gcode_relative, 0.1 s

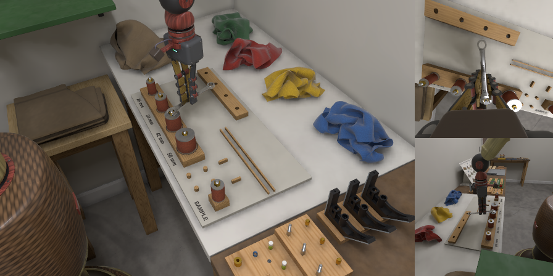R 575 84 99, -1 0 -100, 33 -94 0, 13. Base. Camera 310 -681 705, 27 67 -69, 90 -43 -7

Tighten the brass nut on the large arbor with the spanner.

G91 G1 X0.9 Y-3.2 Z0.1 A0.0 B-0.1 C-2.8 S0.0
